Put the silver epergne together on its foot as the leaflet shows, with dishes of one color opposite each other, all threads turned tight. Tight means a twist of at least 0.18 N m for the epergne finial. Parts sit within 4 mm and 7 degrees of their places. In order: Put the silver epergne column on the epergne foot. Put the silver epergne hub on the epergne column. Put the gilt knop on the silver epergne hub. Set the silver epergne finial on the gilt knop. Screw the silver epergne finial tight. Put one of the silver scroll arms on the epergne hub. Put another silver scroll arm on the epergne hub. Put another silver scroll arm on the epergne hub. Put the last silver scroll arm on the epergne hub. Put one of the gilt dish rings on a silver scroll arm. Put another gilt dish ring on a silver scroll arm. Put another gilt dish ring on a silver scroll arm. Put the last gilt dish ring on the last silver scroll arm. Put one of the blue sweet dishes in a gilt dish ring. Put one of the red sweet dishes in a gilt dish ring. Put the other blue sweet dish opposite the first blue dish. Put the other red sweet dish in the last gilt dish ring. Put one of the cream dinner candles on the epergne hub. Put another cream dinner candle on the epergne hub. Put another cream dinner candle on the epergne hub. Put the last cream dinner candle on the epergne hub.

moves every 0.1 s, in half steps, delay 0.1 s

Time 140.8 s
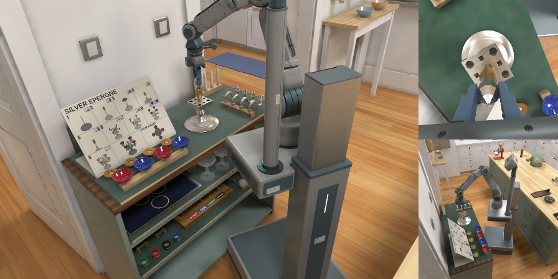C533 R478651595501600499526499403029e545553555

R501500496500618500500
R500500497500618500500
R500500497500618500500
R500500497500618500500
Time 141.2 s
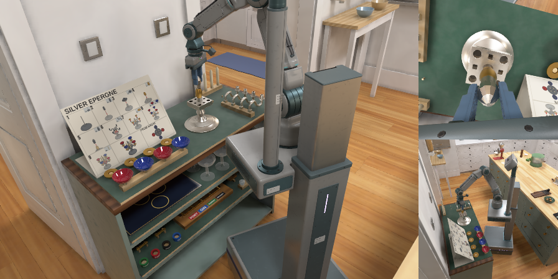C533 R478651594500600499446499416029e542552551

R500500497500620500500
R500500497500620500500
R499500499500618500500
R499500499500618500500
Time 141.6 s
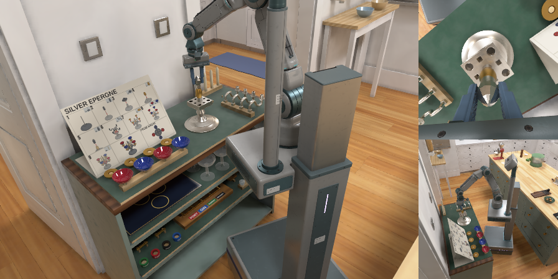C533 R477651594500600500401500485029e540552548

R499500499500618500500
R500500500500620500500
R500500500500620500500
R500500500500618500500
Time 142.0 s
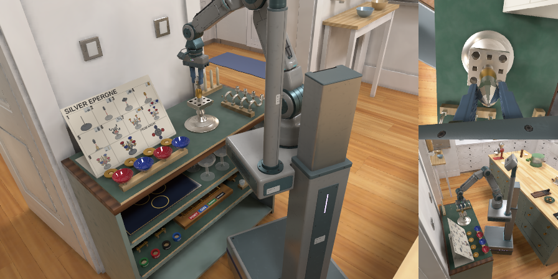C533 R477651594500600500422500563029e538551545

R500500500500618500500
R500500500500620500500e494500495
R501500501500620500500
R501500501500616500500
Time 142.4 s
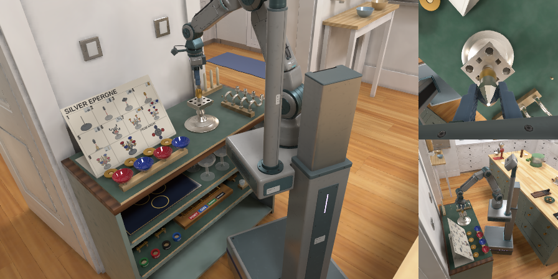C533 R477651595500600501495499600029e536551543

R501500501500582500500
hold
R500500500500508500500
hold
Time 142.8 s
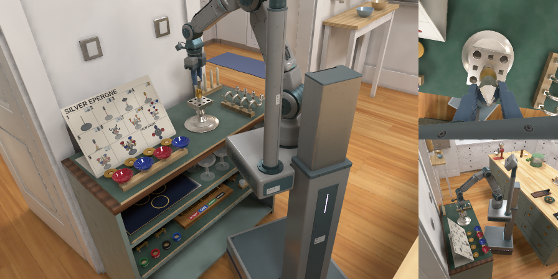C533 R477651595501600501550499587029e534552542

hold
R500500500500500500510
R500500500500500500509
R500500500500496500500
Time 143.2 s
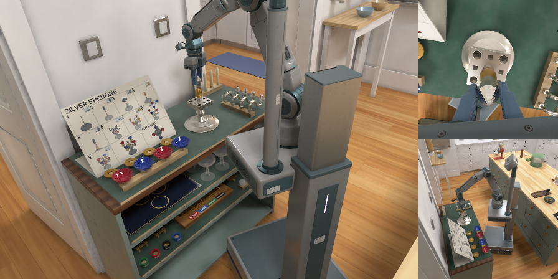C533 R477651595501600501550499587039e534552542

R500498500500462500500
R500498500500418500500
R501500499500390500500
R501500499500382500500
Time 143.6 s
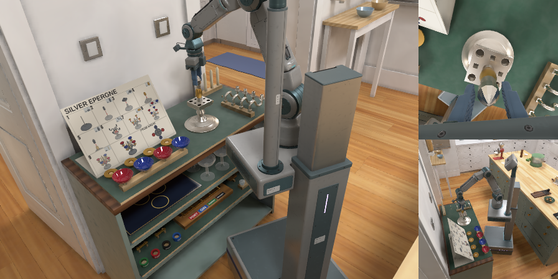C533 R477651595501600501525499597038e535551542

R500500497500380500500
R501500499500380500500
R501500499500382500500
R501500499499382499500
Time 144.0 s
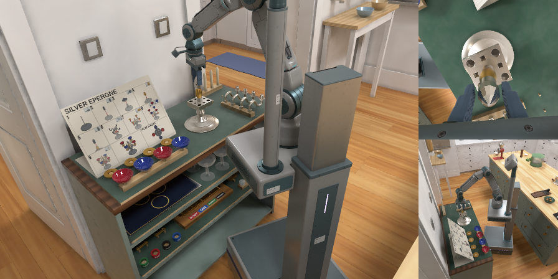C533 R477651594500600501445500584038e537551544

R501500499499380499500
R501500499500380500500
R503500500499380501500
R503500500500382500500
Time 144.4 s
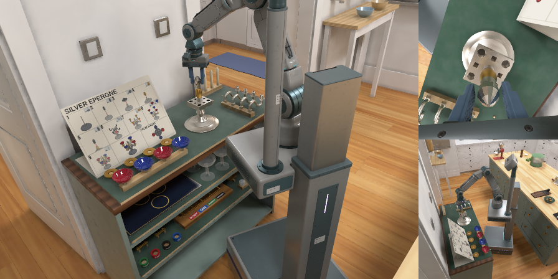C533 R477651594500600500401500515038e539551547

R501500501499382499500
R501500501500380500500
R501500501500380500500
R503500500500382500500
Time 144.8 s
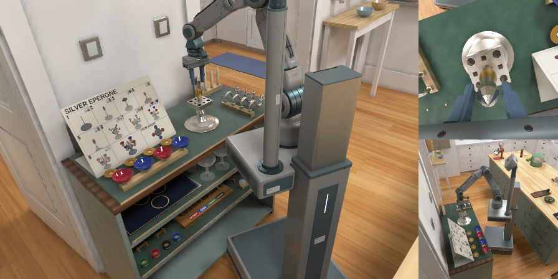C533 R478651594500600499423500437038e541552550

R500500500499382499500e514506524
R500500503500380500500
R502500504500380500500
R501500501500382500500
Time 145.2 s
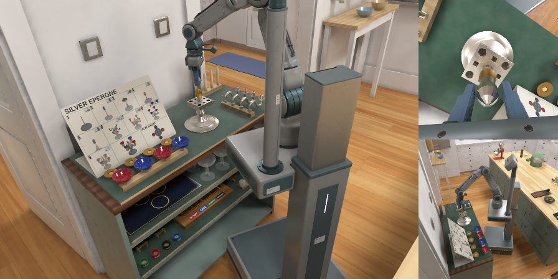C533 R478651595501600499506499400038e545553555

R500500500500382500500
R499500501500382500500
R499500501500380500500
R499500501500380500500
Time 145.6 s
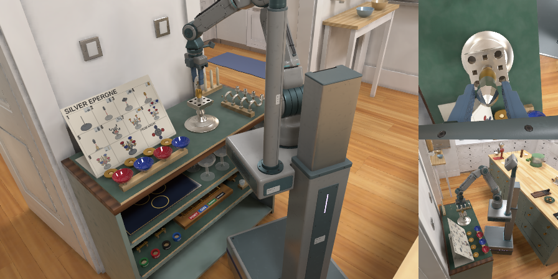C533 R478651595502600500571499429038e547554558

R499500501500382500500
R500500500500382500500e521516536
R499500501500382500500
R500500500500380500500
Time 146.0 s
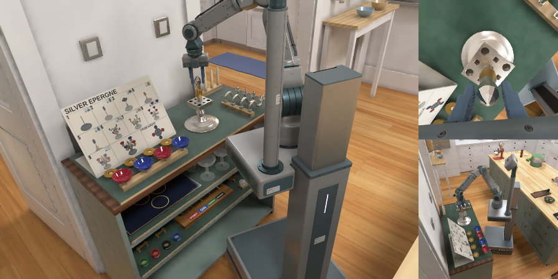C533 R477651595501600501600499506038e550556564

R499500499500380500500
R497500497499384499500
R500500500499420499500
R499500501500464500500
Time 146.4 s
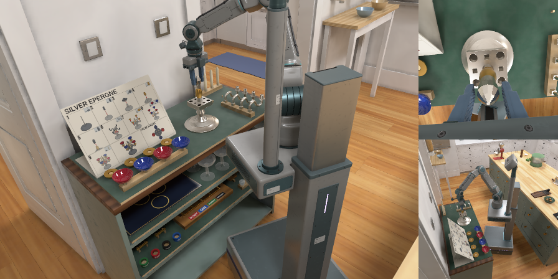C533 R477651595501600501563499578038e555561572

hold
hold
R500502500500502500462
hold
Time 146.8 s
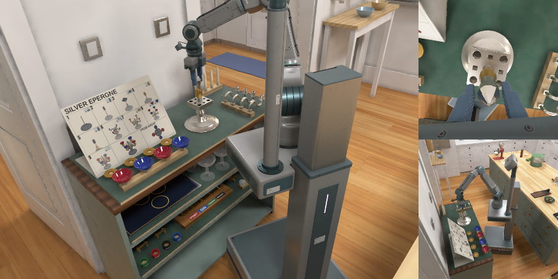C533 R477651595501600501549499587038e556562573

hold
hold
R501500499500502500500
R503500500500536500500
R503500500500582500500
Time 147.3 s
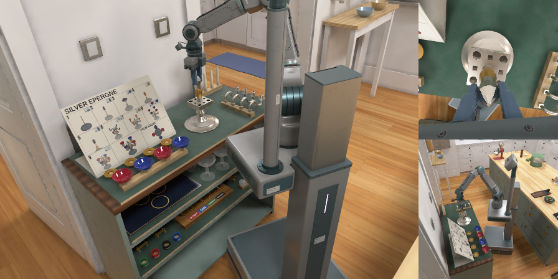C533 R477651595501600501552499586029e556562573

R503500500500612500500
R503500500500620500500
R503500500500620500500
R503500500500620500500
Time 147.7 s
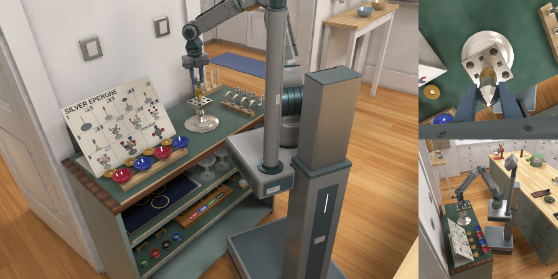C533 R477651595502600500599498517029e551557565

R504500498500620500500
R504500498500620500500
R504500498500620500500
R503500497501620499500
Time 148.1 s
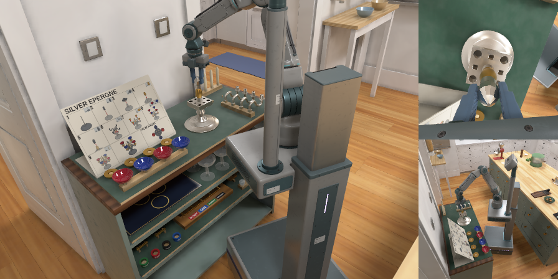C533 R478651595501600499584498446029e548555560

R503500497501620499500
R503500497501618499500
R503500497500618500500
R501500496500620500500
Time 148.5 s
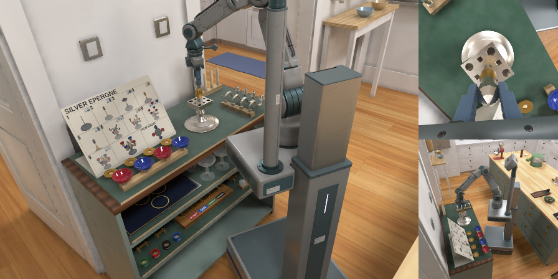C533 R478651595501600499516499401029e545553555

R500500497500620500500
R500500497500618500500
R500500497500618500500
R500500497500620500500
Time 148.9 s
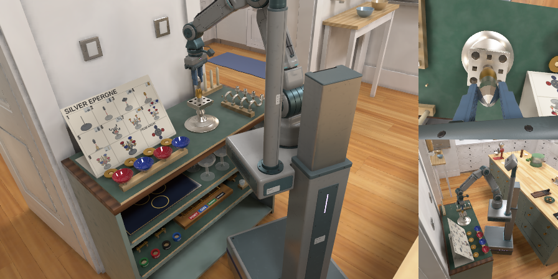C533 R478651594500600499437499422029e542552551

R499500499500620500500
R499500499500620500500
R499500499500618500500
R500500500500618500500
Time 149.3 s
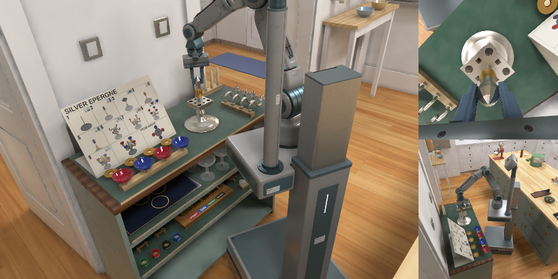C533 R477651594500600499400500495029e540552548

R500500500500620500500
R500500500500620500500
R500500500500620500500
R500500500500618500500
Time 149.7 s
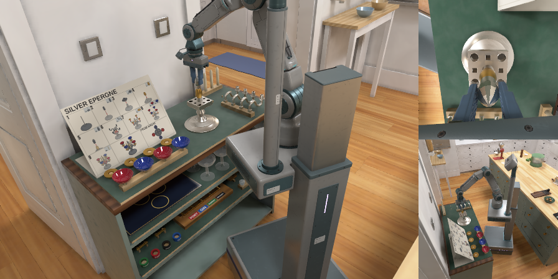C533 R477651594500600500437500578029e537551544

R501500501500618500500e494500495
R501500501500620500500
R501500501500620500500
R501500501500616500500
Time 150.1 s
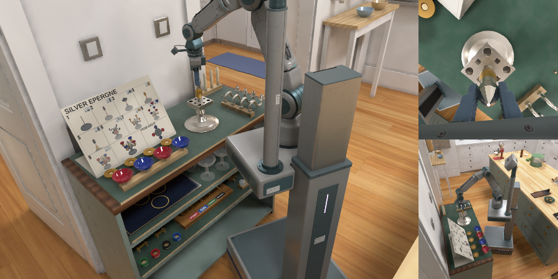C533 R477651595500600501505499600029e536551543

R501500501500582500500
R501500501500538500500
hold
hold
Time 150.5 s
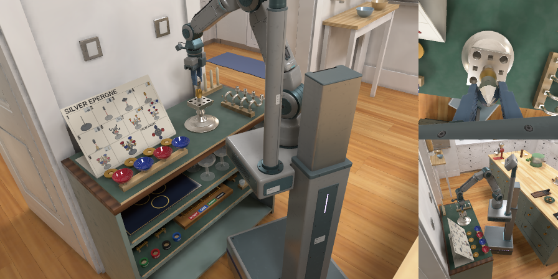C533 R477651595501600501550499586029e534552541

R500500500500498500510
R501500499500498500509
hold
R500498500500500500500
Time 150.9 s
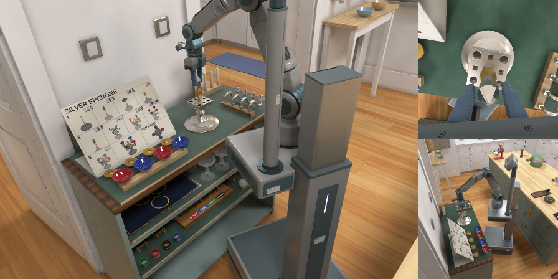C533 R477652595501600501550499587038e534552541

R500498500500498500500
R500500500500462500500
R500500500500418500500
R500500500500390500500
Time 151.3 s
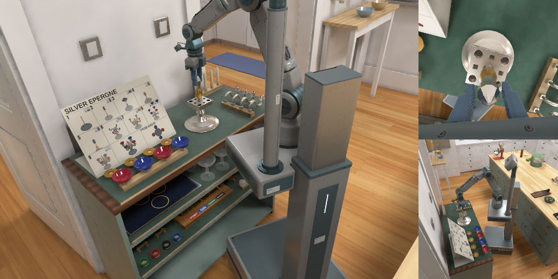C533 R477651595501600501534499594038e534552542

R499500499500382500500
R500500497500380500500
R501500499500380500500
R501500499500382500500
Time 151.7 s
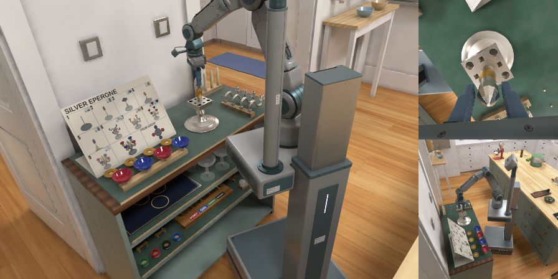C533 R477651594500600501454499589038e536551544

R501500499499382499500
R501500499499380499500
R501500499500380500500
R503500500500380500500
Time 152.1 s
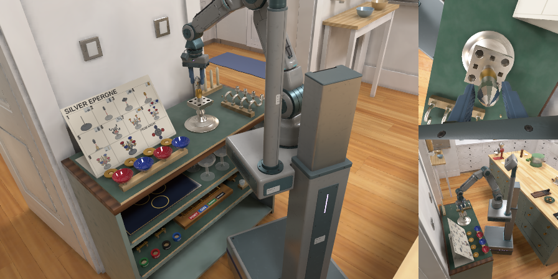C533 R477651594500600500403500525038e538552546

R503500500500382500500
R503500500499382499500
R503500500500382500500
R501500501500380500500
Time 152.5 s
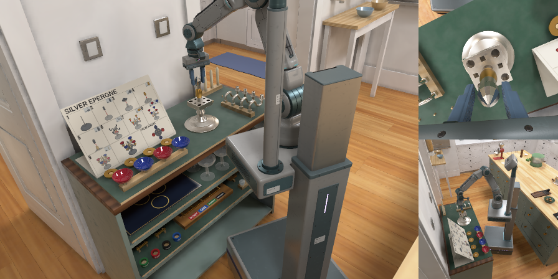C533 R478651594501600499416500445038e541552549

R501500501500380500500e515506522
R501500501499380499500
R501500501500382500500
R500500503500382500500
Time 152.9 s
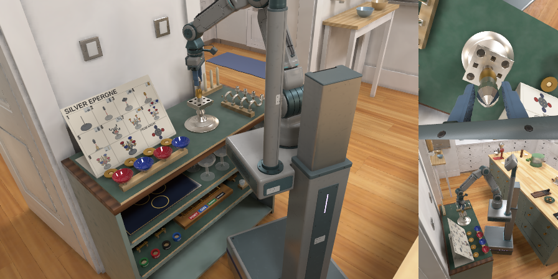C533 R478651594501600499485499401038e543553553

R500500503500382500500
R500500503500380500500
R499500501500380500500
R500500500500382500500
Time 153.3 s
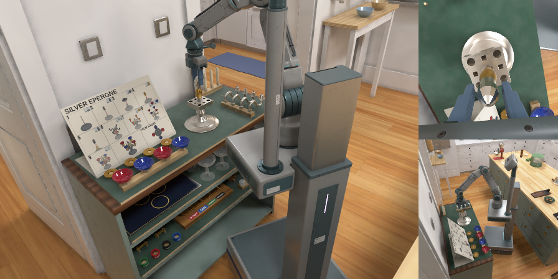C533 R478651595501600500563499423038e546554557

R499500501500382500500
R499500501500382500500
R499500501500380500500e520516537
R499500501500380500500
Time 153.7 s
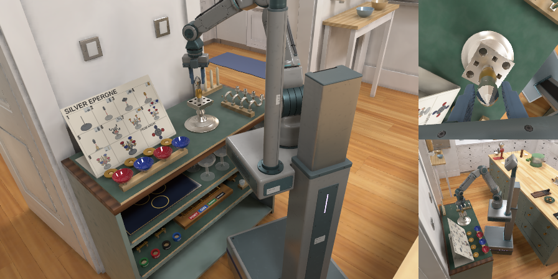C533 R478652595501600500600499495038e549556562

R500500500500382500500
R499500499500382500500
R497500497500384500500
R500500500499418499500
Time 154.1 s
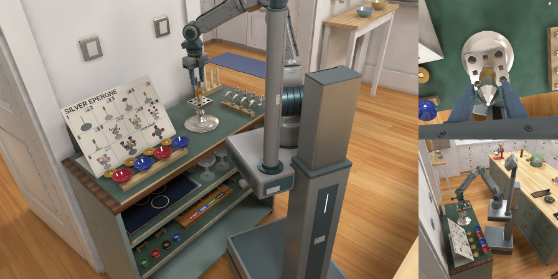C533 R477652595501600501563499578038e555560571

R500500500499464499500
hold
hold
R501500499500500500462
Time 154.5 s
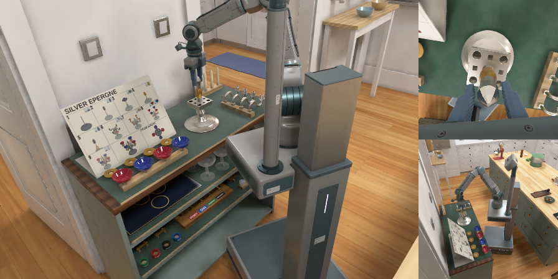C533 R477652595501600501550499587038e555562573

hold
R500500500
hold
R500500500500504500500
R501500501500540500500
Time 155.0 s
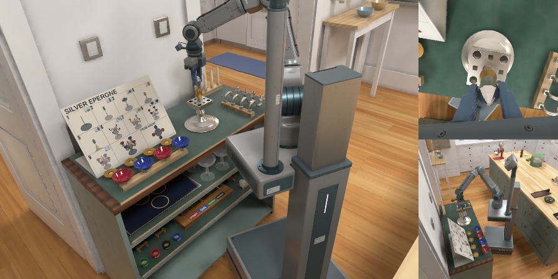C533 R477652595501600501549499587029e556562573

R501500501500584500500
R501500501501614501500
R503500500501620501500
R503500500501622499500
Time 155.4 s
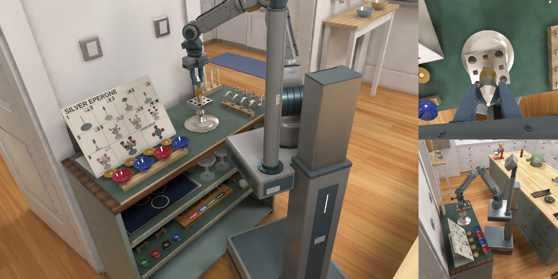C533 R477652595501600500590499544029e552558566

R503500500501622499500
R503500500501622499500
R504500498501622499500
R504500498501622499500
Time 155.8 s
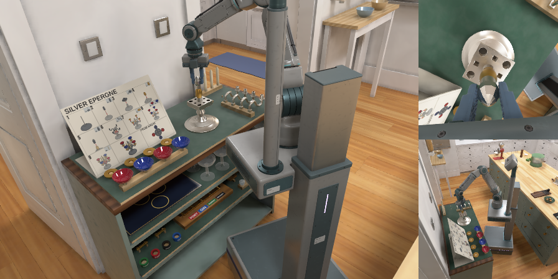C533 R477652595501600500596499471029e549555561

R504500498500620500500
R503500497500620500500
R503500497500622500500
R503500497500622500500
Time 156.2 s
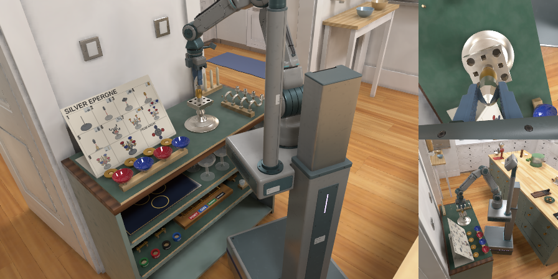C533 R478652595501600499542499409029e545553556

R503500497500622500500
R501500496500622500500
R501500496500622500500
R500500497500622500500
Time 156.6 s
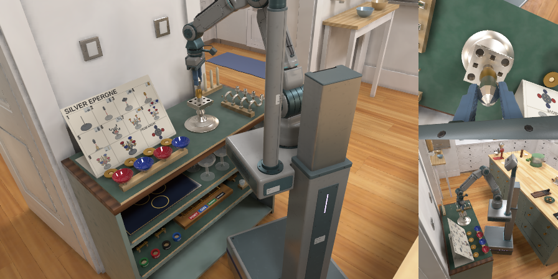C533 R478652594501600499458500409029e542552551

R500500497500620500500
R500500497500620500500
R500500497500622500500
R499500499500622500500
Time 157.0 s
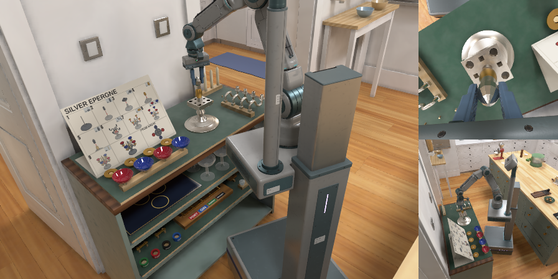C533 R477652594500600499404500472029e540552548

R499500499500622500500
R499500499500622500500
R500500500500622500500
R500500500500620500500e493500493
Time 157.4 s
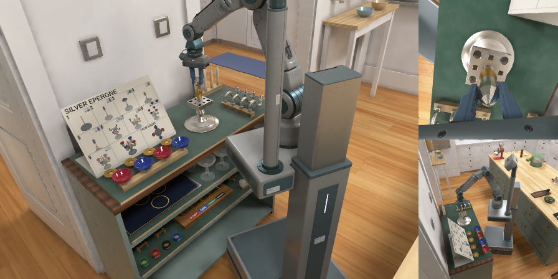C533 R477652594500600500416500555029e537552545

R499500501500618500500
R500500500500596500500
R500500500500566500500
R500500500500546500500
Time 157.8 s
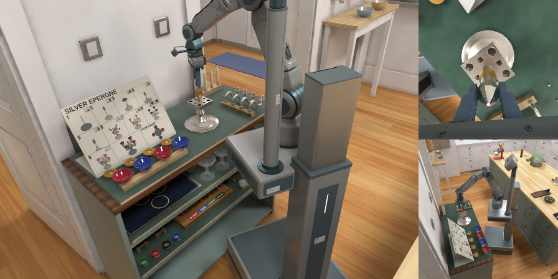C533 R477652595500600500480500598029e536552543

R500500500500540500500
R500500500500538500500
R500500500500538500500
R500498500500538500500
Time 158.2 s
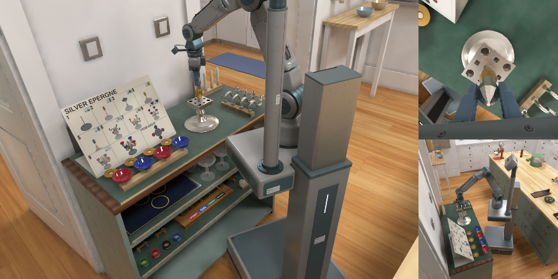C533 R477652595500600500510500599029e535552543

R500498500500538500500
R500500500500538500500
R500500500500538500500
R501500501500540500500
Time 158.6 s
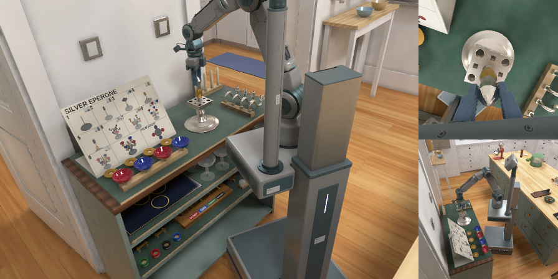C533 R477652595501600500537500593029e534552542

R501500501500538500500
R501500501500530500500e490500488
R500500500500520500500
R500500500500500500500
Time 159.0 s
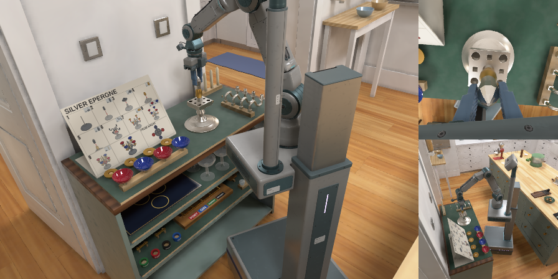C533 R477652595501600500558499581029e533552541

hold
hold
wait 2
R500500500500500500500
R500500500500510500500e491502492
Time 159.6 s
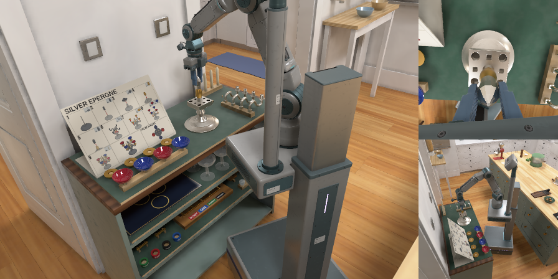C533 R477652595501600500559499581029e532552540

R500500500500520500500e476504475
R500500500500518500500
hold
hold
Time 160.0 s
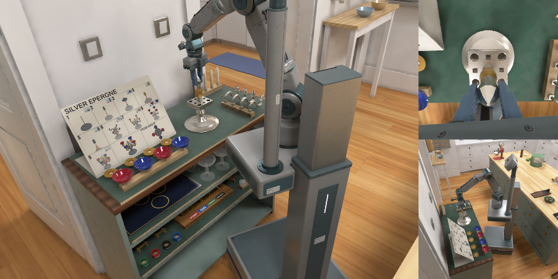C533 R477652595501600500565499576029e529552537

R500500500500502500517
hold
hold
hold
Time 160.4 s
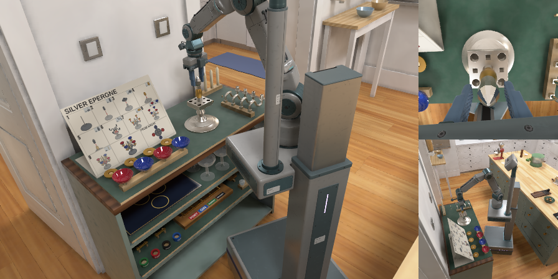C533 R477652595501600500566499575046e529552537

R501496501
R501480501
R503458503e508494486
R510436512500492500500e516490485
R521428528500480500484
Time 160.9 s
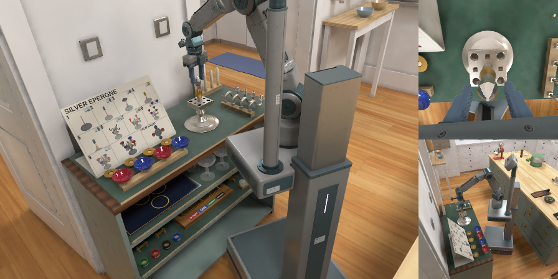C533 R477648595501600500567499575046e530552535

R540446554500464503500
R556472574500452503500
R565494585500446503500
R564502587501444501500
